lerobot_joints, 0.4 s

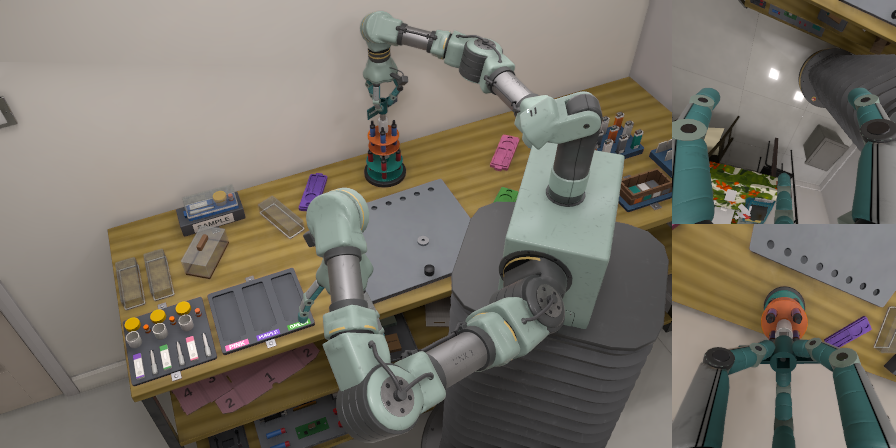R joints 89 53 -79 54 126 -123 11, 558 -520 272, -2 0 -100, 84 54 -2, 23, tips 0 -20 146, 17 9 146, -17 9 145. L joints 129 62 -91 120 -110 139 -79, 337 302 464, 0 0 -100, 0 -100 0, 142, tips 0 82 147, 71 -41 147, -71 -41 147. Torso joints 427. Base. Camera 30 933 1429, 30 -61 -73, -93 -36 -8
{"right_j1.pos": 89.3, "right_j2.pos": 53.3, "right_j3.pos": -78.9, "right_j4.pos": 54.1, "right_j5.pos": 126.1, "right_j6.pos": -123.0, "right_j7.pos": 10.6, "right_grip.pos": 16, "right_thumb_x.pos": 0.0, "right_thumb_y.pos": -19.9, "right_thumb_z.pos": 145.8, "right_index_x.pos": 16.6, "right_index_y.pos": 8.8, "right_index_z.pos": 146.0, "right_middle_x.pos": -16.9, "right_middle_y.pos": 9.1, "right_middle_z.pos": 145.3, "left_j1.pos": 128.8, "left_j2.pos": 61.5, "left_j3.pos": -90.7, "left_j4.pos": 120.0, "left_j5.pos": -109.5, "left_j6.pos": 139.2, "left_j7.pos": -79.3, "left_grip.pos": 100, "left_thumb_x.pos": 0.0, "left_thumb_y.pos": 82.0, "left_thumb_z.pos": 146.6, "left_index_x.pos": 71.1, "left_index_y.pos": -41.0, "left_index_z.pos": 146.5, "left_middle_x.pos": -71.1, "left_middle_y.pos": -41.0, "left_middle_z.pos": 146.5, "t1.pos": 426.9, "forward.pos": 0.0, "left.pos": 0.0, "turn_left.pos": 0.0}

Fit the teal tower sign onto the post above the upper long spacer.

{"right_j1.pos": 86.1, "right_j2.pos": 53.4, "right_j3.pos": -78.1, "right_j4.pos": 54.3, "right_j5.pos": 123.4, "right_j6.pos": -119.3, "right_j7.pos": 8.4, "right_grip.pos": 5, "right_thumb_x.pos": 0.0, "right_thumb_y.pos": -9.0, "right_thumb_z.pos": 140.9, "right_index_x.pos": 4.5, "right_index_y.pos": 0.9, "right_index_z.pos": 140.0, "right_middle_x.pos": -6.3, "right_middle_y.pos": 2.1, "right_middle_z.pos": 139.6, "left_j1.pos": 128.8, "left_j2.pos": 61.6, "left_j3.pos": -90.7, "left_j4.pos": 120.0, "left_j5.pos": -109.5, "left_j6.pos": 139.2, "left_j7.pos": -79.3, "left_grip.pos": 100, "left_thumb_x.pos": 0.0, "left_thumb_y.pos": 82.0, "left_thumb_z.pos": 146.6, "left_index_x.pos": 71.1, "left_index_y.pos": -41.0, "left_index_z.pos": 146.5, "left_middle_x.pos": -71.1, "left_middle_y.pos": -41.0, "left_middle_z.pos": 146.5, "t1.pos": 426.8, "forward.pos": -0.2, "left.pos": -0.2, "turn_left.pos": 0.0}
